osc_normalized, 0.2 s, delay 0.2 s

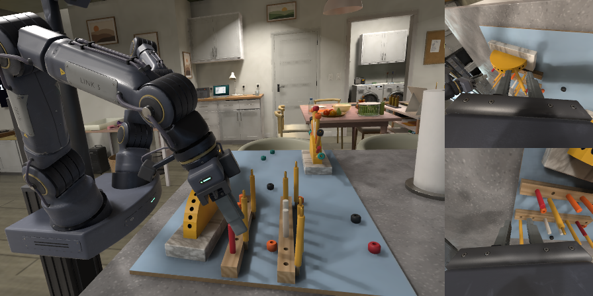R 566 -359 131, 39 11 -91, -25 97 1, 30. L 356 -51 192, 37 -50 -78, 22 87 -45, 30. Base. Camera 648 -762 361, -23 94 -25, 97 22 -7

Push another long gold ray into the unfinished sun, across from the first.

[0.149, 0.030, 0.058, -0.011, 0.058, -0.012, 0.45, 0.093, -0.049, -0.152, 0.111, -0.124, 0.025, 0.46, 0.000, 0.000, 0.000]
